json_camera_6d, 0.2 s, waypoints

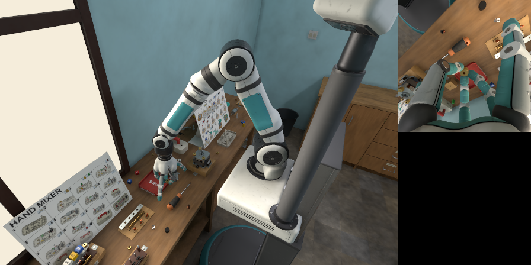R -147 223 993, -2 80 60, -87 -31 39, 14, tips 0 -16 146, 98 -31 141, 9 11 147, -9 12 147, -97 -32 141. Base. Camera 958, 2 -80 -60
{"arm": {"position": [-0.147, 0.223, 0.993], "rotation": [-0.497, 0.511, -0.701, -0.867, -0.310, 0.389], "gripper": 0.014, "thumb": [0.000, -0.016, 0.146], "index": [0.098, -0.031, 0.141], "middle": [0.009, 0.011, 0.147], "ring": [-0.009, 0.012, 0.147], "little": [-0.097, -0.032, 0.141]}, "base": [0.000, 0.000, 0.000]}

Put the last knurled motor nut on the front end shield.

{"arm": {"position": [-0.109, 0.185, 1.030], "rotation": [-0.542, 0.495, -0.679, -0.840, -0.336, 0.426], "gripper": 0.000, "thumb": [0.000, -0.012, 0.144], "index": [0.098, -0.031, 0.141], "middle": [0.006, 0.008, 0.145], "ring": [-0.007, 0.009, 0.145], "little": [-0.097, -0.032, 0.141]}, "base": [0.000, 0.000, 0.000]}
